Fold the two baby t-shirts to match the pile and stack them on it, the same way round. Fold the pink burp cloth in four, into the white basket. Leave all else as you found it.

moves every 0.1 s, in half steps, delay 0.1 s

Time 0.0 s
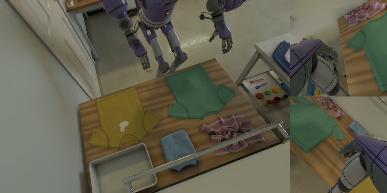C559 R475678417500600500552500414096t515488623i521606624m504606625r487607622e434576480 L585676431500600500448500586096t515512623i521394624m504394625r487393622e632637499

hold
B503497495
B511491484
B521482470
B529474457
B533469449
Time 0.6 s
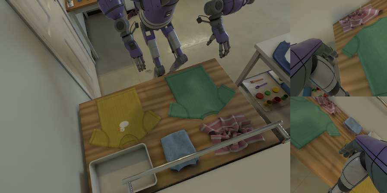C559 R464678411500600500545500411096t515488623i521606624m504606625r487607622e427576477 L575675417500600500455500589096t515512623i521394624m504394625r487393622e627637479

B533470450
B530473455
B523479464
B514488479
hold
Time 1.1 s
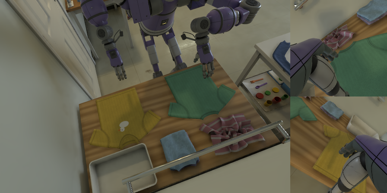C559 R442679401500600500532500405096t515488623i521606624m504606625r487607622e417576472 L552676391500600501468500595096t515512623i521394624m504394625r487393622e614637448

hold
hold
hold
hold
hold
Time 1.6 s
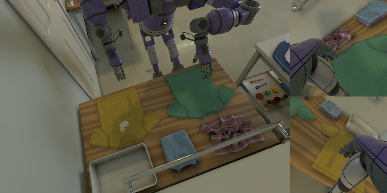C559 R442678402500600500531500405096t515488623i521606624m504606625r487607622e416576472 L552676391500600500469500595096t515512623i521394624m504394625r487393622e613637446

hold
L507500498500504500500r500501500
L516500494500510500500t500498501i500502501m500503500r500503500
L526500491500516500500t500493502i500504501m500502500
L535502490500520500500t500498501i500502501m500502500
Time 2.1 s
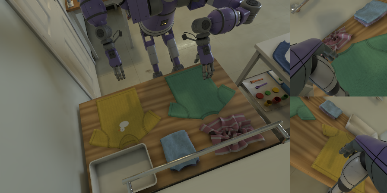C559 R442678402500600500531500405096t515488623i521606624m504606625r487607622e416576472 L554676390500600500473500596096t515511623i521395625m504395625r488395622e615637447

L541502487500524500500t500497501i500503501m500501500r500503500
L544502486500528500500t500491502i500506502m500504501r500505500
L544504486500530500500t500498500i500503500m500502500r500502500
L546506487499530502500t500498500i500502500m500505500r500505500
L544508486499530502500t500500499i500499499
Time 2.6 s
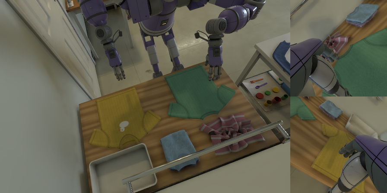C559 R442678402500600500531500405096t515488623i521606624m504606625r487607622e416576472 L566677387500600500500500600088t515504625i521404627m504399625r488400622e625639459

L542508486498530499500t500498500i500500499m500505500r500505500
L539510487498528499500t500497500i500502498m500505500r500504500
L537510488500528500500t500497500i500502498m500505500r500505500
L536512490500530500500i500493498m500505500e513498521
L536512490500530500500t500497499i500488498m500505500r500505500
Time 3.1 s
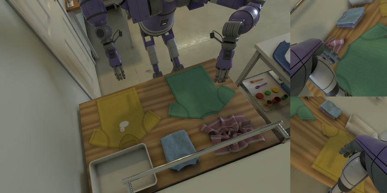C559 R442678402500600500531500405096t515488623i521606624m504606625r487607622e416576472 L576679384500600500525500597078t515500625i521408626m504406625r488407622e628640465

L535512490500530500500m500505500
L533514489500530500500t500497500m500505500r500505500
L530516490500530500500t500494500m500504500r500503500
L530516492500530500500t500491501i500507502m500502500r500499500
L527518494500530500500t500481499i500514502m500504499r500498500
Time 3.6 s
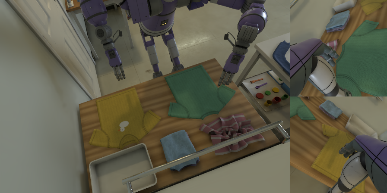C559 R442678402500600500531500405096t515488623i521606624m504606625r487607622e416576472 L585683381500600500550500586075t516495624i521397625m504413625r488413622e630641468

L528518492500530500500t499498500i500506500m500505500r500505500
L527518494500530500500t499499500i500506499m500505500r500505500
L525520495500528500500t500501500i500507499m500505500r500505500
L523520494500528500500i500511500r500505500
L521522494500530500500i500512500m500505500r500505500
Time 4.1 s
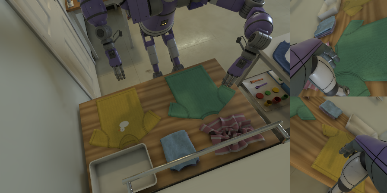C559 R442678402500600500531500405096t515488623i521606624m504606625r487607622e416576472 L592688379499600500574500568054t515486624i521414625m504421625r488418622e628645465

L521520494500530500500t500497500i500510500r500505500
L520522496501530498500t500493499i500502500r500504500
L518532497501530498500t500499500i500501500r500502500
L515540498500530500500t500497500i500505500m500504500r500505500e480508475
L513540498500526500500t500498500i500505500
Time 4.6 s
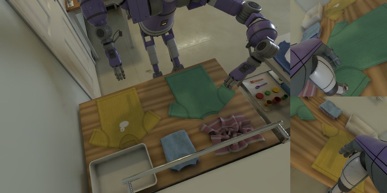C559 R442678402500600500531500405096t515488623i521606624m504606625r487607622e416576472 L597695378499600500588500547044t515481624i521421626m504424625r488423622e624648460

L511536497498522499500t500496500i500505500m500504500r500504500
L507530498498518499500t500495500i500503500m500501500
L504522499501512498500t501486497i500509498m500504499
L502512501501506498500t500499500i500502500m500501500
hold
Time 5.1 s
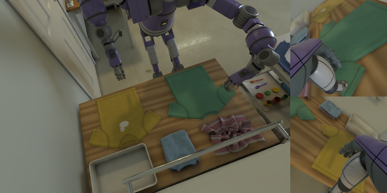C559 R442678402500600500531500405096t515488623i521606624m504606625r487607622e416576472 L599702378500600500595500532026t516472623i521431625m504430625r488428622e619651455

L500500500500500500500t499507502
Lm500499500
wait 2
R499504498
R500508494
R501510490499500498500
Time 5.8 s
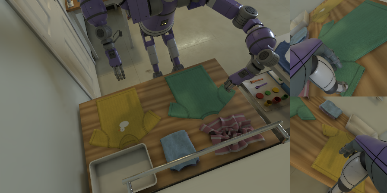C559 R442679401500600500531500405096t515488623i521606624m504606625r487607622e415577471 L599703378500600500595500531034t515478625i521429626m504429625r488428622e619651455

R502514486497498497500e467532498
R501518484499498498500e461542497
R503524482499496498500e459550492 L500500500
R510528480499496496500e458556487
R515532479501494496500e457564483
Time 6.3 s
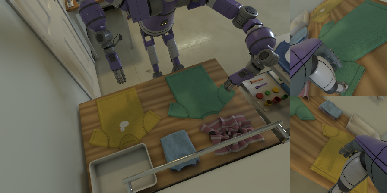C559 R443684397503600499533498406096t515488623i521606624m504606625r487607622e405589469 L599703378500600500595500531034t515478625i521429626m504429625r488428622e619651455

R521536479501492496500e459574477
R528540477502490494500e460582473
R540542477504486495500e465588464
R551544476506482495500e472596456
R563544477506478495500e480602448
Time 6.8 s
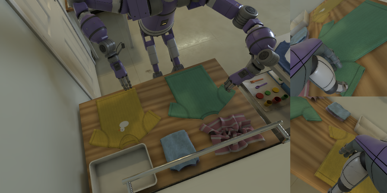C559 R451694392507600502542499409096t515488623i521606624m504606625r487607622e396610460 L599702378500600500595500531034t515478625i521429626m504429625r488428622e619651455

R577542480508474494500e488602442
R589538483508470494500e501604434
R600534488507464496500
R608526495506460495500
R618518502506454495500
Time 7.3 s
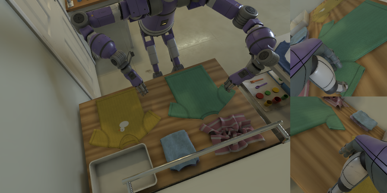C559 R471704388510599511563502422096t515488623i521606624m504606625r487607622e396632446 L599703378500600500595500531034t515478625i521429626m504429625r488428622e619651455

R623510508503452497500e555576414
R629502514501448496500e568568412
R626494519499448496500e575552416
R625490529499450498500
R626486538497452497500
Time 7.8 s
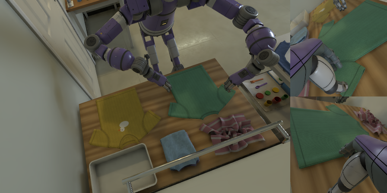C559 R507706392506598518593502462096t515488623i521606624m504606625r487607622e416654420 L599703378500600500595500531034t515478625i521429626m504429625r488428622e619651455

R625486544495458496500
R619484549492462498500
R613482553492466498500e599518450
R601482554492470498500
R595480558490472497500
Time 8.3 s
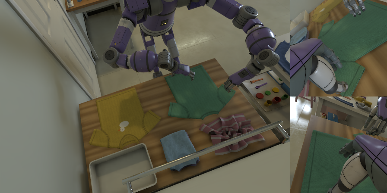C559 R535702403501599515600499495096t515488623i521606624m504606625r487607622e437661408 L599703378500600500595500531034t515478625i521429626m504429625r488428622e619651455

R585480557490474499500
R574480554490476499500
R562482550492478498500
R553484545492480498500
R544486542492484500500
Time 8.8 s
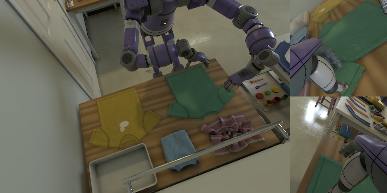C559 R557697418500600506598499519096t515488623i521606624m504606625r487607622e461662402 L599703378500600500595500531034t515478625i521429626m504429625r488428622e619651455

R535488536492486500500
R529490530494490498500
R521492521496492499500
R511494512
R505498506
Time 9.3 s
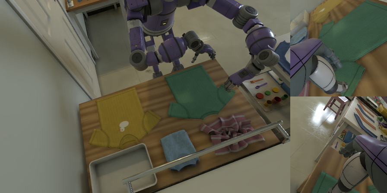C559 R566694427500600500595500531096t515488623i521606624m504606625r487607622e473661401 L599703378500600500595500531034t515478625i521429626m504429625r488428622e619651455

hold
hold
R500502500t500501500i500499500m500499500r500499500
R500504500t500502501i500498501m500497500r500497500 L502502501
R499508498t500505501i500497501m500498500 L502504501
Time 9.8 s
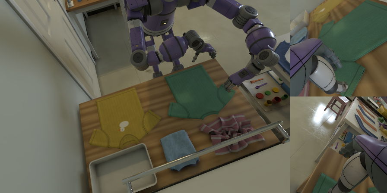C559 R566694427500600500595500531096t515489623i521605624m504606625r487606622e473661401 L599703378500600500595500531034t515478625i521429626m504429625r488428622e619651455

R499510498t500505501i500495501m500498500r500498500 L500504500
R500512500t500504501i500497501r500496500 L501506498
R500512500t500508502i500495501m500497500r500494500 L502506499
R500514500t500503500i500498500m500498500r500498500 L502506501
R500514500t500503500i500497500m500495500r500495500 L502506501
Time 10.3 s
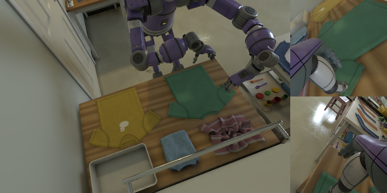C559 R566697427500600500595500531087t515498625i521598626m504602625r488599622e473663401 L599704378500600500595500531034t515478625i521429626m504429625r488428622e619651454

R500514500t500501499i500498499m500495500r500495500 L502508501
R499514498t500502499i500497499m500493500 L500508500
R499514498t500503500i500497500m500495500r500495500 L500506500
R500514500t500505500i500495500m500495500r500495500 L502506499
R500514500t500506500i500495500m500495500r500495500 L502508499
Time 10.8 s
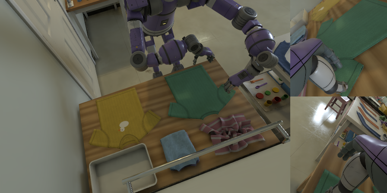C559 R566701427500600500595500531078t515501625i521593626m504594625r488592622e472665402 L600706378500600500595500532034t515478625i521429626m504429625r488428622e618652454

R500514500i500493500m500495500r500495500 L502508501
R500514500500498500500t500504500m500495500r500495500 L500506500
R500514500t500505500i500495500m500495500r500495500 L502506501
R500514500i500495500m500495500r500495500 L502506501
R500514500t500504500m500495500r500495500 L502508501
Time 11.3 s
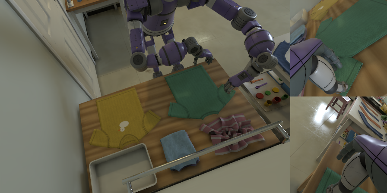C559 R566704427500600500595500532063t515508624i521585625m504587625r488585622e472666403 L600708378500600500595500531034t515478625i521429626m504429625r488428622e618653454

R500514500t500504500i500495500m500495500r500495500 L500506500
R500514500t500504500i500495500m500495500r500495500 L500506500
R500514500t500504500i500495500m500495500r500495500 L500506500
R499514498t500506500i500495500m500495500r500495500 L502508501
R499512498t500504500i500495500m500495500r500495500 L502506499
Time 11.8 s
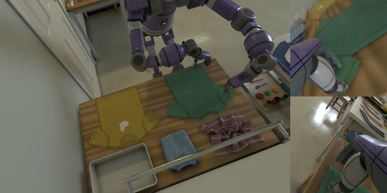C559 R566708427500600500595500532050t515514624i521578625m504579625r488577622e471668404 L600709378500600500595500532034t515478625i521429626m504429625r488428622e618654454

R500510500t500504500i500495500m500495500r500495500 L501504498
R500508500t500504500i500496500m500495500r500497500 L500504500
R500506500t500504500
R500504500t500502500i500498500m500499500
Rt500509498i500494499m500497499
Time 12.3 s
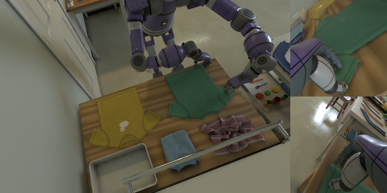C559 R566710426500600500595500532037t515520624i521572625m504572625r488572622e471669404 L601710378500600500595500531034t515478625i521429626m504429625r488428622e617654454

Rt500502500i500499500m500499500
Rt500505500i500498500m500498500
Rt500497501i500503501m500501501
R500502500i500502500m500501500 L500502500
R500504500 L500504500
R500506500 L500506500
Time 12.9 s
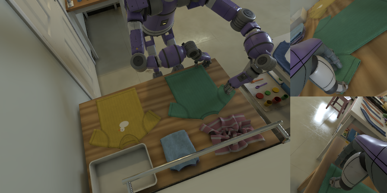C559 R566711427500600500595500532033t515523624i521570626m504571625r488572622e471669404 L601711378500600500595500531034t515478625i521429626m504429625r488428622e617654454

R500506500 L500506500
R500506500 L500506500
R500506500 L500506500
R500506500 L500506500
R500506500 L500506500
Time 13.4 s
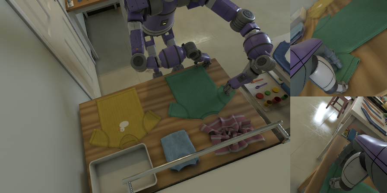C559 R566712427500600500595500532034t515522624i521571625m504572625r488572622e471670405 L601712378500600500595500532034t515478625i521429626m504429625r488428622e617655454

R500506500 L500506500
L500506500
R500504500
hold
Lt500500499i501499500
Rt499500500 Lm500499501
hold
R500506500 Li500498500
Rt500502500i500498500m500498500r500498500 L500506500t500498500i500501500m500501500r500502500
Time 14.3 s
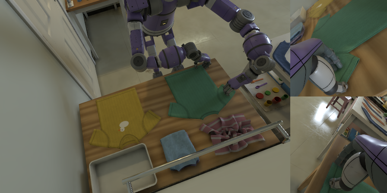C559 R566713427500600500595500532034t515522624i521571625m504572625r488572622e471671405 L601713378499600500595501532034t515478624i521429625m504429625r488428622e616655454

R498506499t500508499i500496500r500494500 Lt501492499i500504499m500502499r500506500
R497506497t501517496i500491498m500496499 L498508499t502482496i499510498m500505499
R497506497t503529491i500485496m500493498 L498506499t503472491i499516496m500508498r500505500
R496504499t503530489i500484495m500491497r500497500 L498506499t502473490i499516496m500509498r500503500
R496502499i500488496m500492498r500497500 L498506499i500513496m500508498r500504500
R496502499t502513495i499490497m500494499r500496500 L496504499t501487495i500511497m500506499r500504500
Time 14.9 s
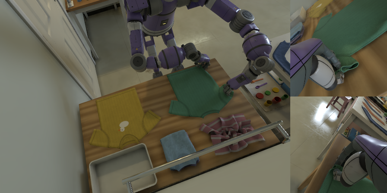C559 R565714426500600500595500532003t516544619i521559623m504564623r488566622e470671405 L600714378499600500595501531002t517456619i520440623m504437623r488435622e616656453

R496504499t501510496r500496500 Lt501488495r500505500
R496506499t501511496i499489497m500495500r500496500 L496506499t501488495m500503500r500504500
R497508497t501510496r500496500 Lt501489496i500511497m500503500r500504500
R495508496t502512495i500487496m500495499 L494508498t501487495i500512497m500503500
Rm500495498r500497500 Lm500504499r500503500
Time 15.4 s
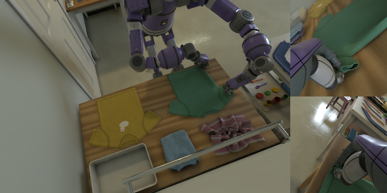C559 R565714426501600500595499532000t516545620i521560624m504560624r488560622e469671405 L599713377500600500595501532000t517456620i521441623m504443623r488441622e616656453

R492508498t502514494i499485495m500494498 L494508498t501483492i499514495m500505499r500503500
R492508498t502518491i499483494m500493497r500498500 Lt501482492
R492508498t502519491 L494506498t501480491i498515494m500504499
Rt502520490i499482493m501493497r500498500 L494506498t501479490i499517494m500504499r500501500
R494508498m501492497 Lt501478489i499518493m500505498r500502500
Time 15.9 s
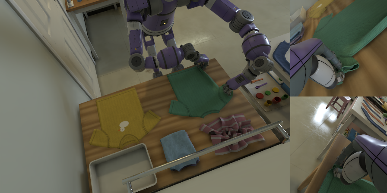C559 R564713426501600500595499532000t516546620i521560625m503559624r488557622e468671405 L598713377499600500595501532000t517456621i521442624m504446623r488445622e616656453

R492508498i498481493 L496508499t502478489i499519493
R493506496r500499500 L496508499t501477489m501505498r500502500
R495508496t503520490 L496506499
Rt503521489i501480492m501492497r500498500 Lt502476488i499520492m501505498r500502500
R497508497 Lt502476488m500506498
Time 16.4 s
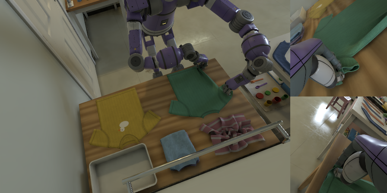C559 R563713426501600500595499532000t516545621i519560625m504558624r488555622e467671405 L597713377500600500595501531000t517456621i520442625m504447623r488447622e616656453

Rm500491497
Rt502522489m500491496 Lt503475487i503521491
R498506499 Lm501506497r500501500
Ri497481492m501491496r500499500 Li502522491
Lt501475487
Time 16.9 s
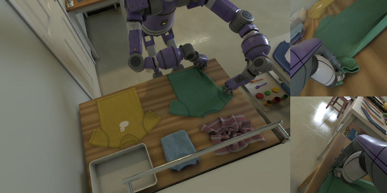C559 R563713425501600500595499532000t516546621i523558625m504557625r488553622e467671405 L597713377499600500595501531000t518456622i521442626m504449623r488449622e616656453

hold
Rt503522489i494484493r500499500 Lt500475487i492519492m500505498r500501500
Rm500490496
hold
Rt505522488i498482492 Lt501475487m500506497r500501500
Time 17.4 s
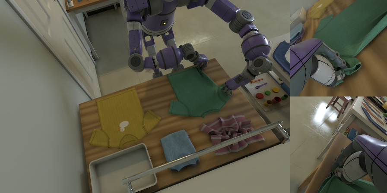C559 R562713426500600500595500532000t514547621i521556625m503558625r488552622e467671405 L597713377500600500595501532000t518454622i530446625m504449623r488450622e615656453

Rr500499500
hold
Rt505523488i493486494m501489496 Lm501507497
hold
Rr500499499
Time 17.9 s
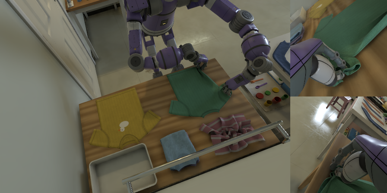C559 R563713426500600500595500532000t514547621i527551624m503557625r488552622e467671405 L597713377499600500595501532000t518454622i530446625m503449624r488451622e615656453

Rt506523488i496485493m502488495r500498499 Li490518492r500501500
hold
Rr500499500
Ri492487494 Li493521491
Ri492488494
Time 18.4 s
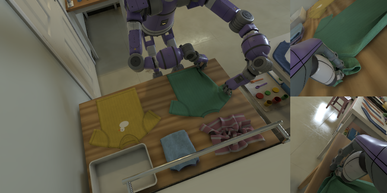C559 R563713425500600500595500532000t514548621i527550624m504558626r488550622e467671405 L597713377499600500595501531000t517453622i525443626m503449624r488452622e616656453

Ri494487493
Ri498484492 Lt503475486
hold
hold
Ri494489494r500499500
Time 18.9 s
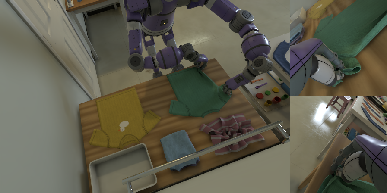C559 R562713425501600500595500532000t512548621i526547623m504559626r488550622e467671405 L597713377499600500595501531000t517453622i525444626m503449624r488452622e616656453

Ri495493496
hold
Ri497492496
hold
hold
hold
Lm501508496
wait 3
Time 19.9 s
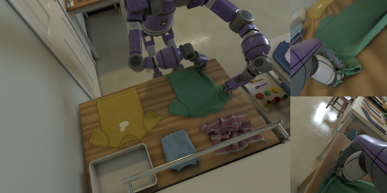C559 R562713425501600500595500532000t512549621i523545622m504559626r488550622e467671405 L597713377499600500595501531000t516453622i524443626m503449624r488452622e615656453

Li494522490
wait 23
R500504500502500501500 L501502498
R500502500 L500494500
R499496502501500498500 L498480499
R499488502501500496500 L496468499
R498484501502502494500t507522488 L492458498501500498500
